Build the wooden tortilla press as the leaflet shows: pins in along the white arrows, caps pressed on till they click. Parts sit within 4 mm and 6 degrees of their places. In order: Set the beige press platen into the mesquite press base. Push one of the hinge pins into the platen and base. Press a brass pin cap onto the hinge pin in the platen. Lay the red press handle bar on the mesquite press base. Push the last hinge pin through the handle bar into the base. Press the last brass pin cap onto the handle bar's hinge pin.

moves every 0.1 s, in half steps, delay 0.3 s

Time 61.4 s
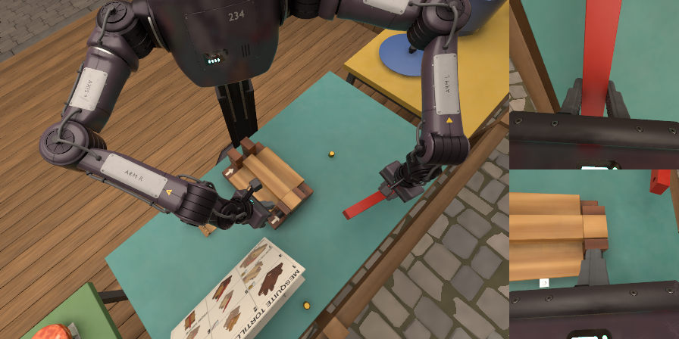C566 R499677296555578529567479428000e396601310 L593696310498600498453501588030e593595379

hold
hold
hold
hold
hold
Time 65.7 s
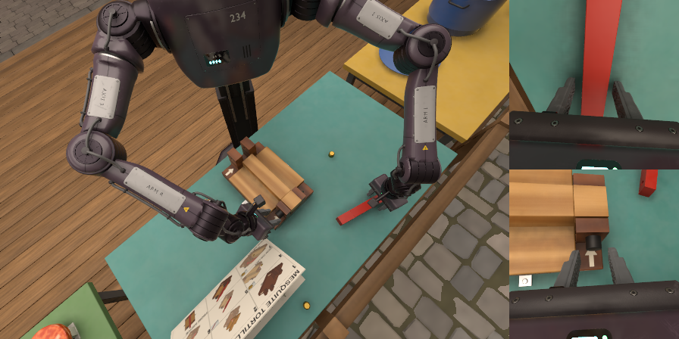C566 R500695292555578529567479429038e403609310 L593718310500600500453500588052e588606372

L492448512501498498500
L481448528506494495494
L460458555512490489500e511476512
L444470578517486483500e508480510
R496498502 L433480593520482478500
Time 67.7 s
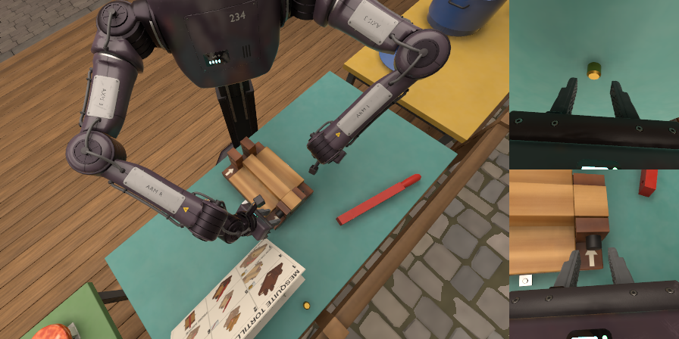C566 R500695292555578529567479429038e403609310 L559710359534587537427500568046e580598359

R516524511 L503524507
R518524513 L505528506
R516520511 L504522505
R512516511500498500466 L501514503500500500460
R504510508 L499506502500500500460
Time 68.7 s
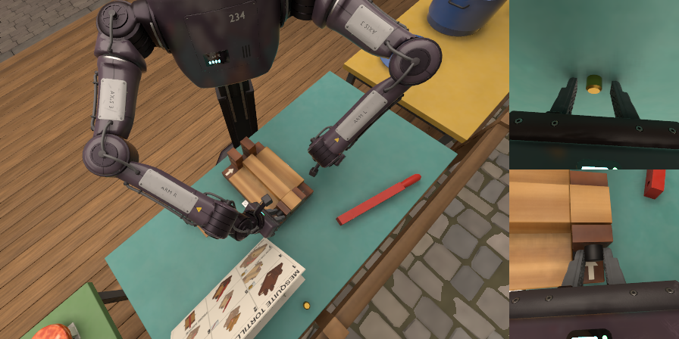C566 R505701295555578529567479429025e408613310 L560717360534586537427500568039e579602358

hold
L499496502
L499486502499500502500
L498472499498500503500
L491456489489500512500
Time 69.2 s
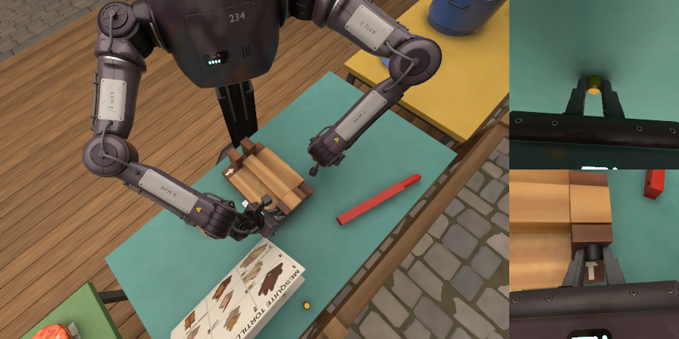C566 R505701295555578530567479429025e408613310 L560716360534587536427500568021e579602358

L483450476480502522500
L472460463468502536500
L461474454458502546500e568492630
L460484448453502550500e559514650
L464490446451500549500e539508637
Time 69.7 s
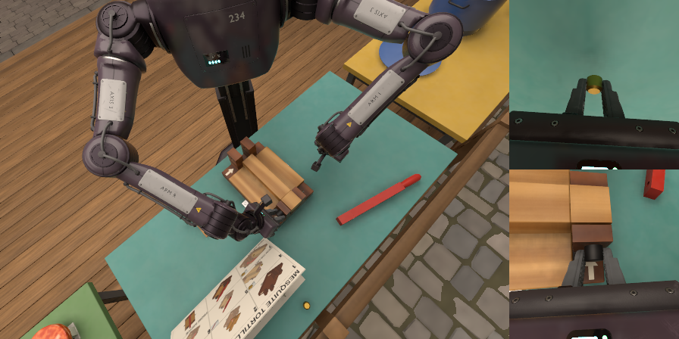C566 R505701295555578530567479429025e408613310 L556706354519596522428498569021e590593371

L463492445450500548500e522500615
L461490444449502550500
L459486443449502550500
L461486444450502548500
L458486444450502548500
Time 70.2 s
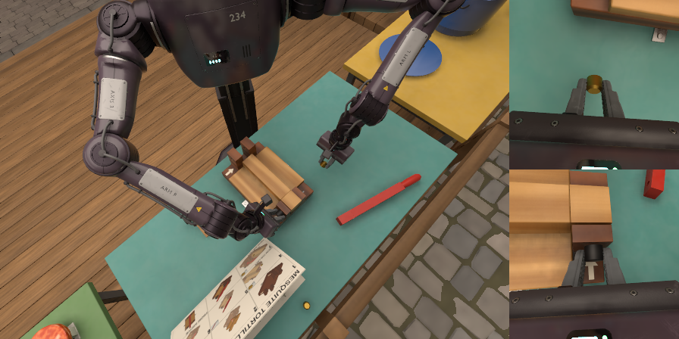C566 R505701295555578529567479429025e408613310 L546703339474594478430497571021e599595405

L458488444452500545500
L457492450460500536500
L458498456472500527500
L466502469484500516500
L476504481493500507500
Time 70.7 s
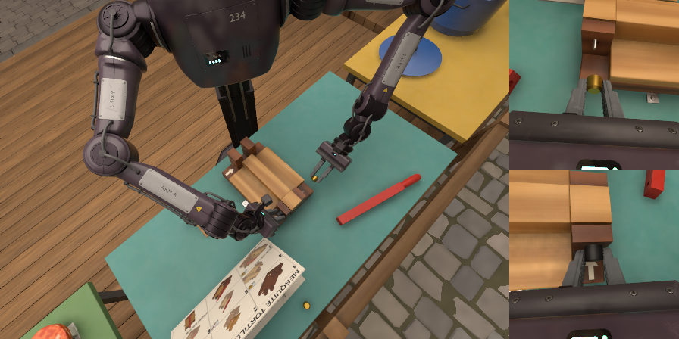C566 R505701295555578530567479429025e408613310 L534700323440556443431500573021e598600406

L486504493
hold
hold
hold
hold
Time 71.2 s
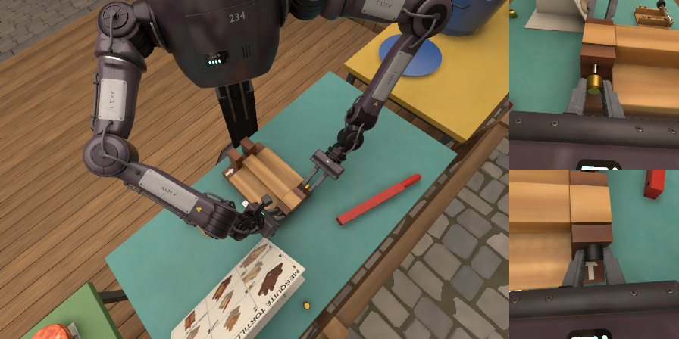C566 R505701295555578530567479429025e408613310 L530701319437550440431500573021e597605400

L500498500
L501500498
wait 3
R499502504 L494498498501502498500
R499500504 L489498495504502498500
L486496493
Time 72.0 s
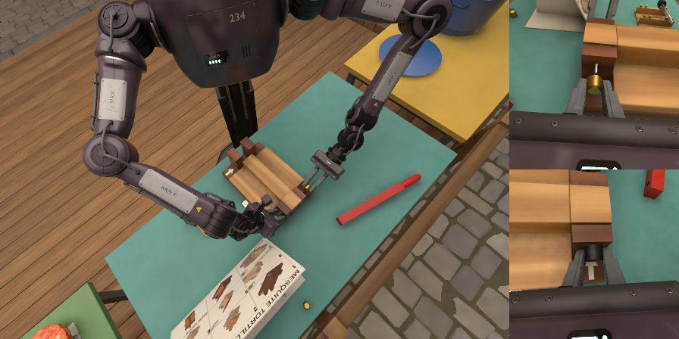C566 R505701295555578530567479429025e408613310 L530701318437550440431500573021e597605400

L486496493
L487498491
R501500506 L487500491
R503500507 L487500491
R506500512 L487498491
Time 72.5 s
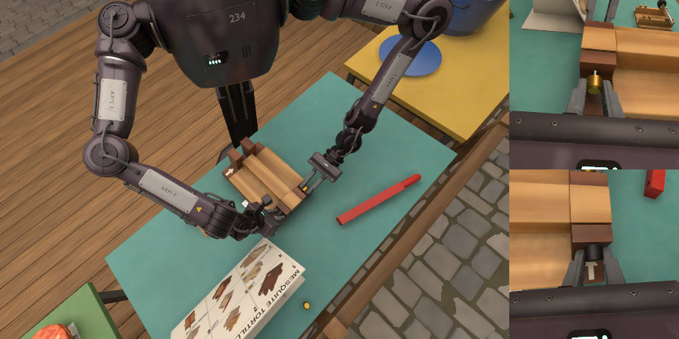C566 R505701295555578529567479429025e408613310 L527701316437551442432500573021e597606398

R510500514 L482496487
R515500517 L479496485
L479496485
L480496486
R508500513 L487496494
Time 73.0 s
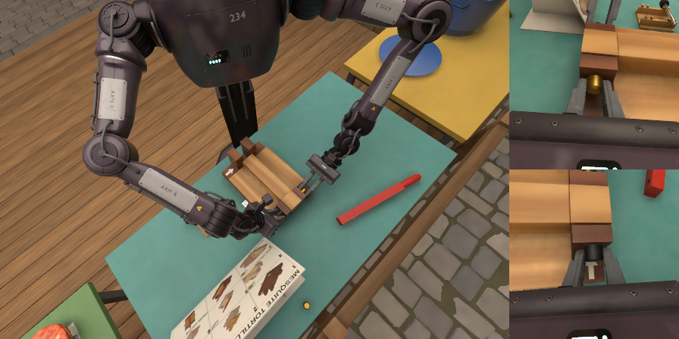C566 R505701295554579528567479429025e408613310 L526701314438553442431499573021e596606396

R504500508 L494496501
R501500506 L503496507
R498500503 L508498510
L509498511
hold
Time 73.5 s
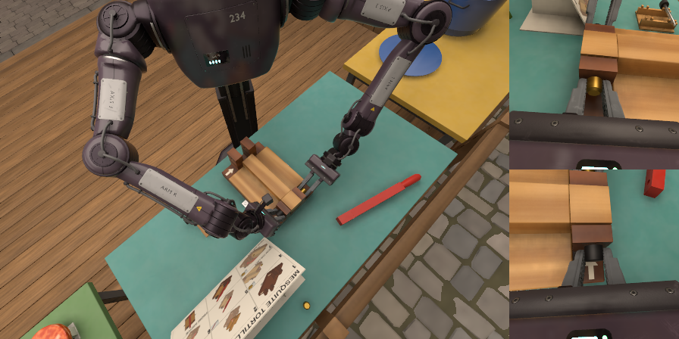C566 R505701295555578529567479429025e408613310 L526701314437552442432499573020e596607397

hold
L510500514
L513500516
L515500517
hold
L516500519
hold
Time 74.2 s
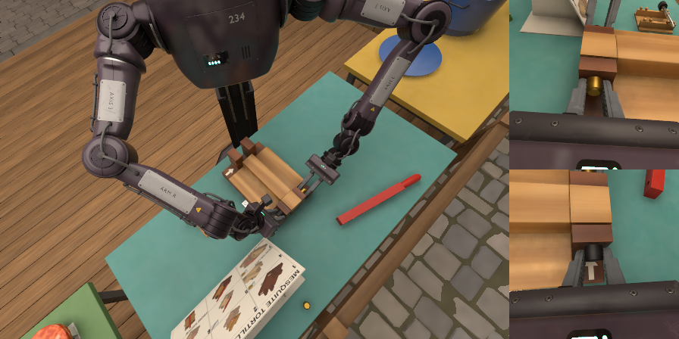C566 R505701295555578529567479429025e408613310 L525701314437551441432500573020e596607397

hold
hold
hold
hold
L496498499
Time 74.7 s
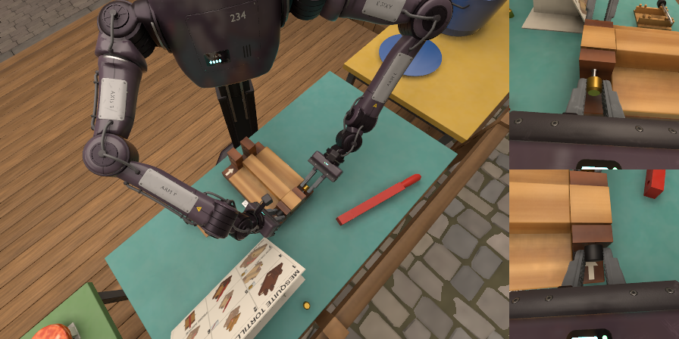C566 R505701295555578529567479429025e408613310 L528701317437551442432500573020e597606399

hold
hold
L497498501
hold
hold
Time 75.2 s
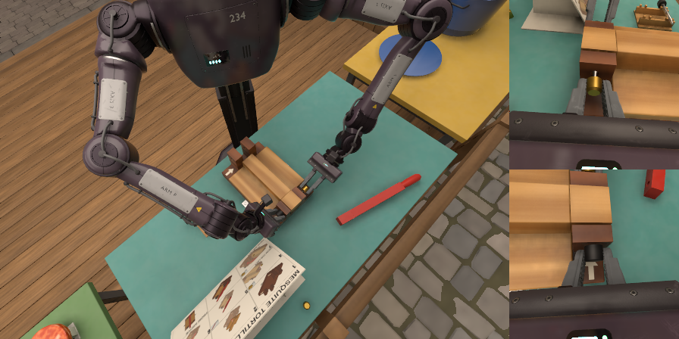C566 R505701295555578530567479429025e408613310 L527701316437551442432500573020e597606399

L503498507
L508498510
L503498507
L494498498
L488500492
L487500491
R499500504 L487498491
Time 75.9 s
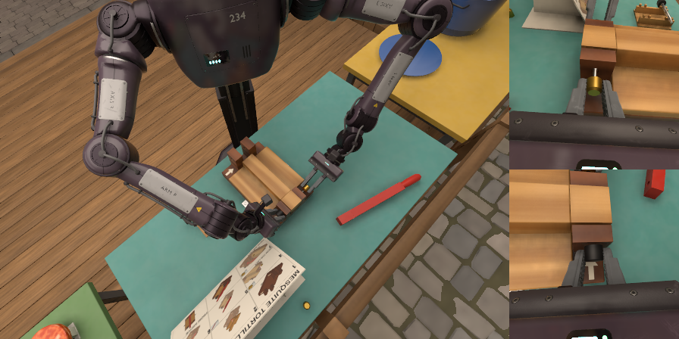C566 R505701295555578529567479429025e408613310 L528701317437551442432500573020e597606399

R501500506 L487498491
R503500507 L487498491
R505500511 L487498491
R510500514 L480496486
R515500517 L477496484
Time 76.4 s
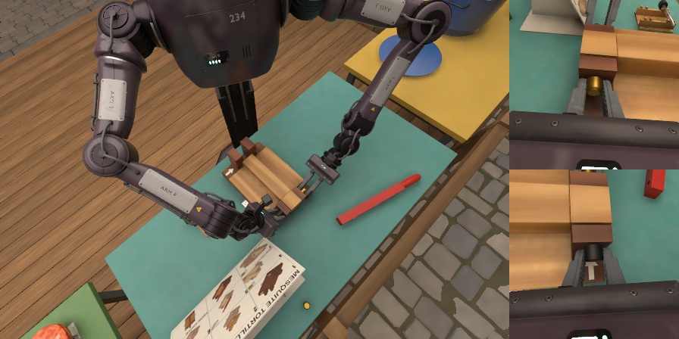C566 R505701295555578529567479429025e408613310 L526701314437552442432500573020e596607397

R516500519
R516500519
R510500514 L484496491
R504500508 L490496498
R501500506 L496496502
R499500504 L503496507
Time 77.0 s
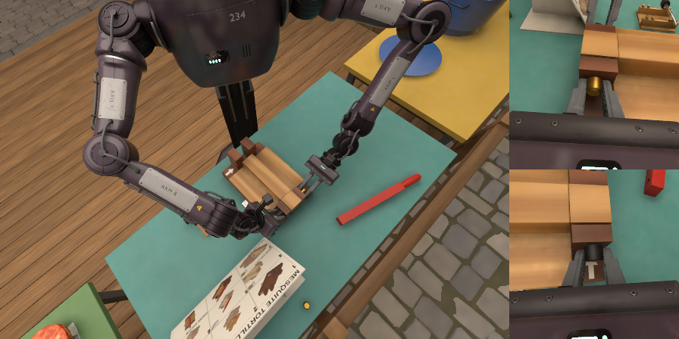C566 R505701294554579528567479429025e408613310 L525701314438553442431500573020e596607396

hold
hold
hold
R498500503500500500511 L501498506498500499513
Re506492499
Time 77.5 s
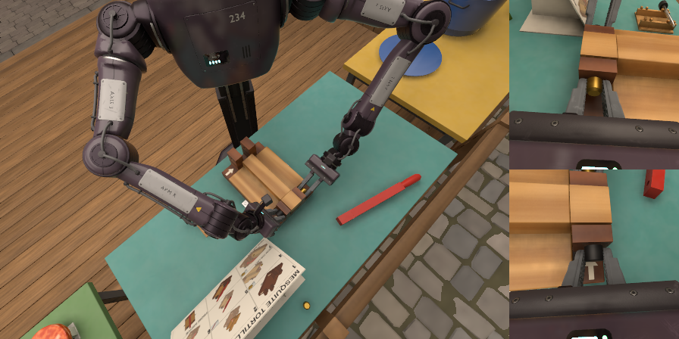C566 R505701295555578529567479429025e408613311 L525701314437552442432500573020e596607397

hold
hold
hold
hold
R492490497 L503496507
R483480493 L511488515
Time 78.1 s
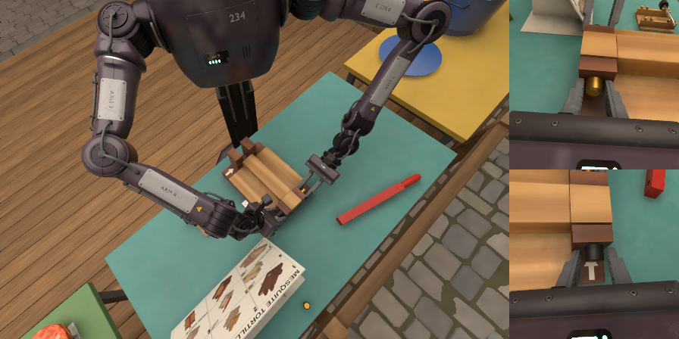C566 R505701295555578529567479429036e408612310 L526701315438551441432500573033e596607398

R470470491 L526482523501500498500
R454460490 L541478526503502495500
R428462489503500502512 L561480518511504484527
R399478495507500505500 L585490500519506469500
R382490498507500505500 L604500487527510458500
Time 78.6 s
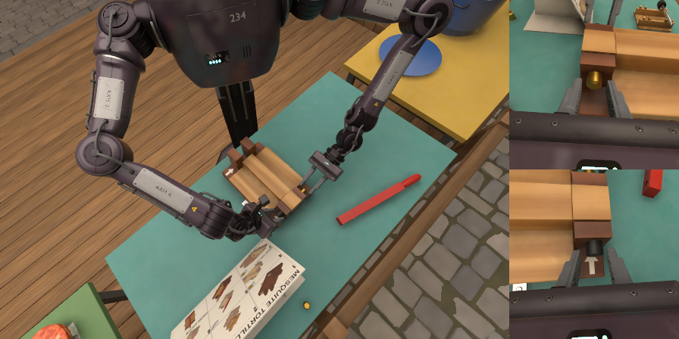C566 R501697293555578529567479429036e402609310 L530698318438552442432500573033e598602404

R375498501505500506500 L618506477533512450500
R376502504507498507500 L623508473535512446500e498478433
R375504505507498507500 L625508475538514446500
R375504505508500506500 L625508475538514449500
R376504507508500506500 L617514479537514453500
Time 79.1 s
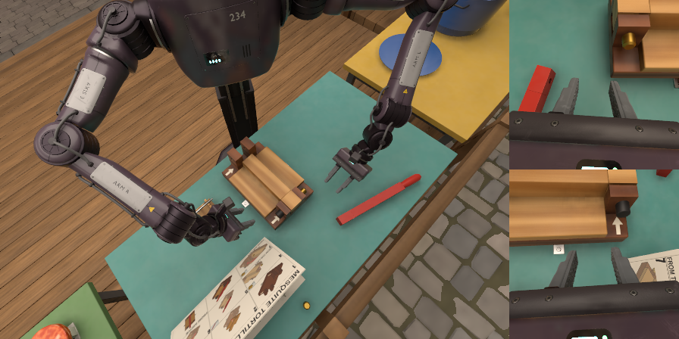C566 R472692292551579533568486428048e383603315 L557697316458582461439506579056e599595402

R377506505507500507500e467480516 L600522482533512460500
R377514505507500507500e476482513 L575532486526510469500
R389526506507500507500 L547536491518506478500
R413538506505500506500 L522534496
R443540504 L507522500
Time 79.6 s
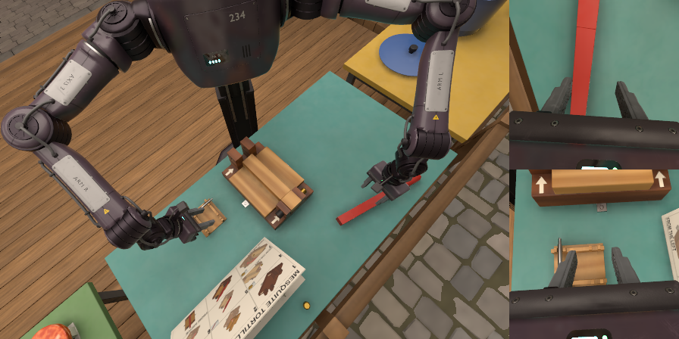C566 R438694292547580538568495427048e370598322 L588702310493600494451502587060e592593376

R472534505 L502510504501502498500
R493520503
R499510504
hold
hold
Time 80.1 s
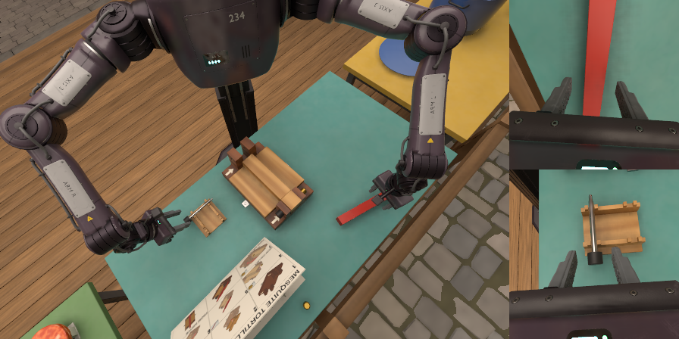C566 R421704293544580541568499427048e370600322 L593709310500600500453499589060e589596371

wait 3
R502498501 L502498504
hold
hold
R501498503
hold
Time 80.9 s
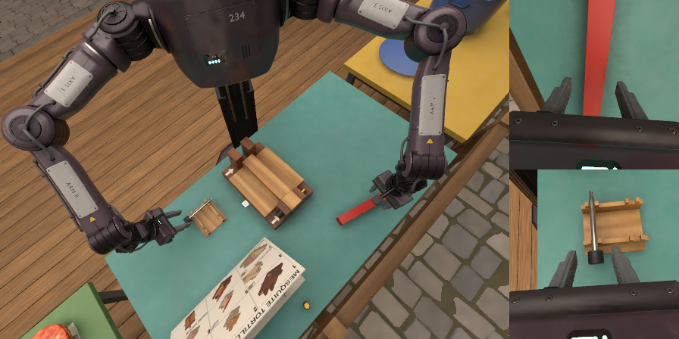C566 R421704293544580541568500427048e370600322 L593709310500600500453500589060e589596371

hold
R499506502 L499506504
R499516502502500501500 L499516504
R501526503 L501526503498498499500
R501534503 L499532502e488518479
R501530503 L499530502
R499522502 L499520504
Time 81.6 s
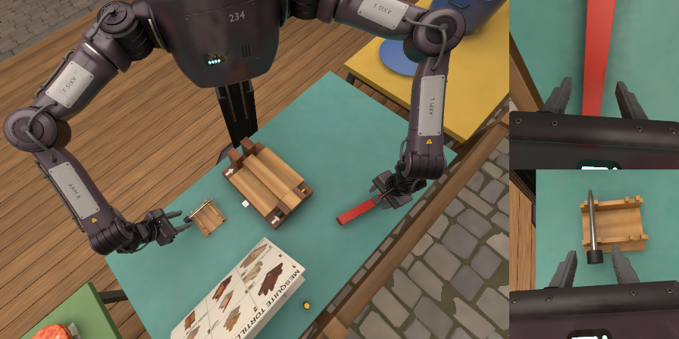C566 R421707293544580541568500427048e372602321 L593711310500600500453500588060e588598370

R499510502 L499510504
R499502504
hold
R501498503500500500460 L499498502500500500460
R499498502500498500460 L499498502500500500460
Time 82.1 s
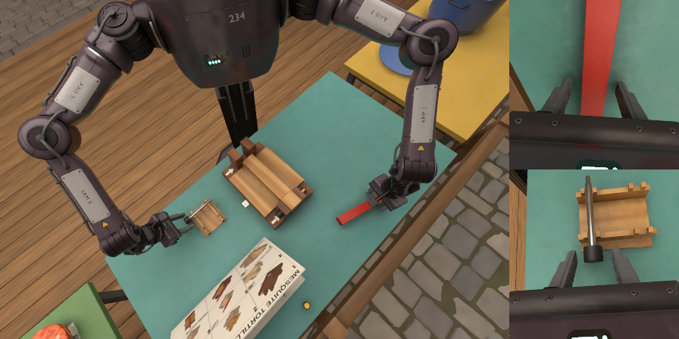C566 R421713293544580541568501427048e374605320 L593717310500600500453500588060e587600369

R499498502500498500460 L499498502500500500460
hold
R501498503500502500467 L501498503500500500460
L501498503500500500464
hold
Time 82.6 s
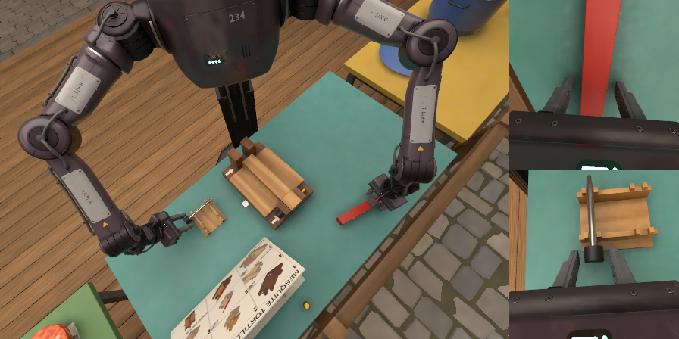C566 R421713293543580542569501428025e375605320 L593717310500600500453500588036e587600369

hold
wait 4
R501486503 L499484502
R501468503 L498464503500502500500
R499440502 L488436506499506502500
R498414503 L474416513496512502500
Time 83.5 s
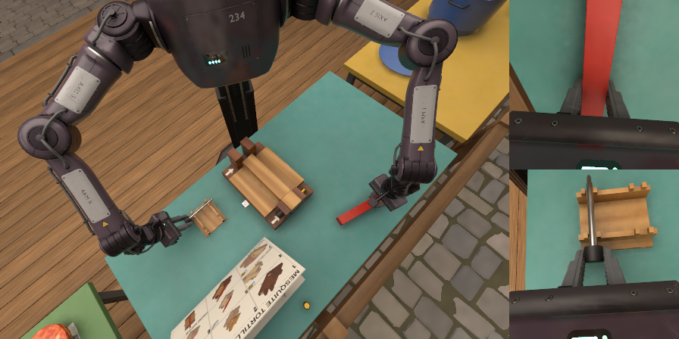C566 R421713293543580542568501427025e374605321 L593717310500600500453500588030e587599369

R499396504 L447416527496526502500
R499392504e478452511 L422426538497540505500e520460538
R498404503501498498500e486456510 L404440543494548505500e514466532
R499422502 L396450545492550504500
R502446501 L391456541492550504500
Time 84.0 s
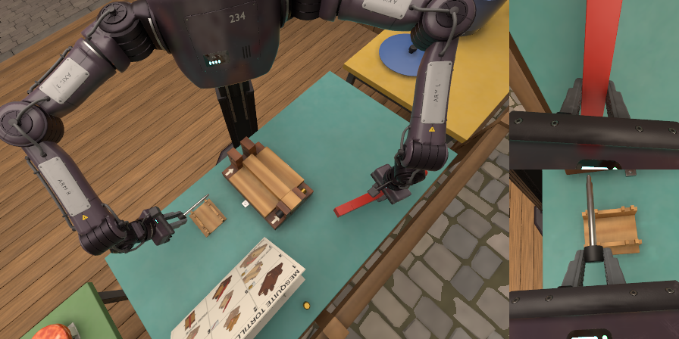C566 R421692293543580541568500427025e365594325 L585699314499600498467502594030e594589380

R501466503 L391460538493550503500
R501484503 L387464536493550503500
L385466532492548504500
L385470532491544503500e485488465
L385472529490544500500e478484448
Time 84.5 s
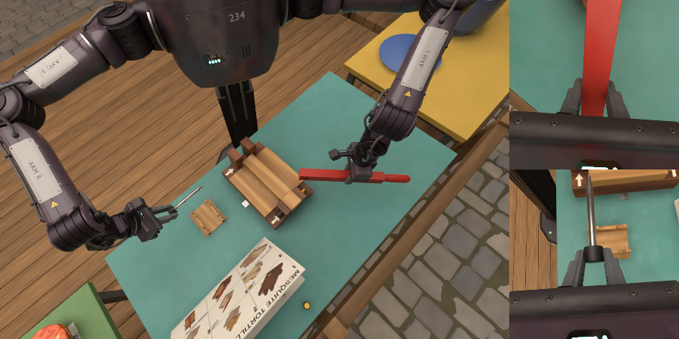C566 R421676293544580542569500427025e363589327 L556687325493600493514508599030e596584386

L382474526492542502500e471486436
L381478520492540502500e462490425
L382484508492538502500e445492411
L385490498492534502500e432496404
L401500485493524500500e428502414
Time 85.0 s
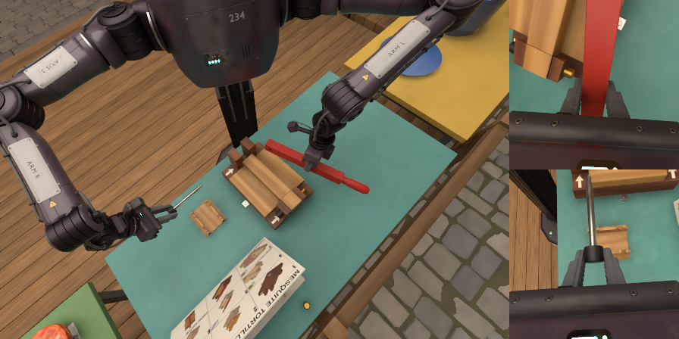C566 R421676293544580542569500427025e363589327 L524679332488599488553516583030e589581372

L421506477497514501500e437508432
L449506475499506502500e458508459
R502496504 L474504482
L492504494
hold
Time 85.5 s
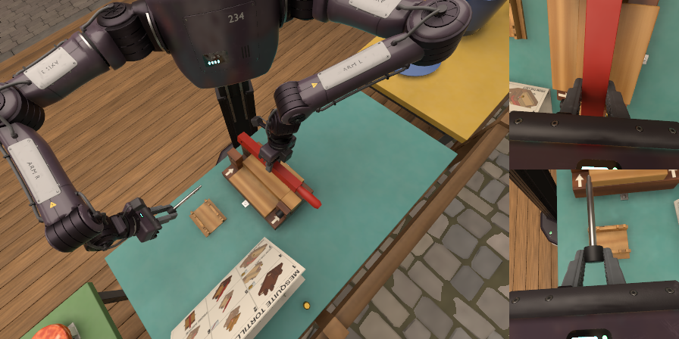C566 R421676293544580542569500427025e363588327 L496679328485598487571520568030e573581351

hold
hold
hold
hold
L503498502
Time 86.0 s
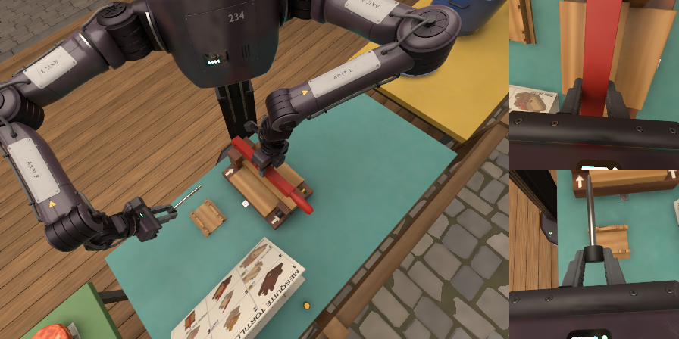C566 R421676293544580542569500427025e363589327 L494680326485598486571521567030e571582350

L505498503
hold
hold
hold
L502506501497500501500
